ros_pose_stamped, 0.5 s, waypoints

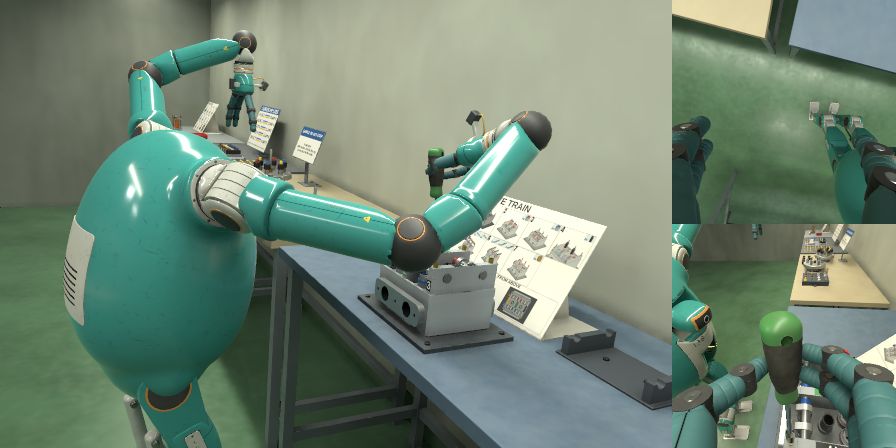R 436 -314 1238, 2 90 -44, 100 -2 1, 25, tips 0 -21 145, 12 22 146, -12 20 146. L 337 429 1256, 0 0 -100, 0 -100 0, 126, tips 0 75 145, 12 -74 147, -12 -74 147. Base. Camera -416 -1158 1400, 56 79 -24, 82 -56 7
right_pose: {position: {x: 0.4358, y: -0.3142, z: 1.2383}, orientation: {x: -0.603, y: -0.596, z: -0.381, w: 0.370}}
right_gripper: {position: 0.0253}
right_thumb: {thumb_x: 0.0000, thumb_y: -0.0215, thumb_z: 0.1446}
right_index: {index_x: 0.0115, index_y: 0.0216, index_z: 0.1460}
right_middle: {middle_x: -0.0115, middle_y: 0.0202, middle_z: 0.1460}
left_pose: {position: {x: 0.3368, y: 0.4293, z: 1.2555}, orientation: {x: 1.000, y: 0.000, z: 0.002, w: 0.001}}
left_gripper: {position: 0.1261}
left_thumb: {thumb_x: 0.0000, thumb_y: 0.0751, thumb_z: 0.1455}
left_index: {index_x: 0.0115, index_y: -0.0740, index_z: 0.1465}
left_middle: {middle_x: -0.0115, middle_y: -0.0740, middle_z: 0.1465}
base: {forward: 0.0000, left: 0.0000, turn_left: 0.000}

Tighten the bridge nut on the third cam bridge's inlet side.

right_pose: {position: {x: 0.4361, y: -0.3126, z: 1.2321}, orientation: {x: -0.604, y: -0.594, z: -0.382, w: 0.369}}
right_gripper: {position: 0.0103}
right_thumb: {thumb_x: 0.0000, thumb_y: 0.0054, thumb_z: 0.1320}
right_index: {index_x: 0.0115, index_y: 0.0001, index_z: 0.1381}
right_middle: {middle_x: -0.0115, middle_y: -0.0010, middle_z: 0.1379}
left_pose: {position: {x: 0.3371, y: 0.4295, z: 1.2554}, orientation: {x: 1.000, y: 0.000, z: 0.001, w: 0.001}}
base: {forward: 0.0001, left: 0.0000, turn_left: 0.000}
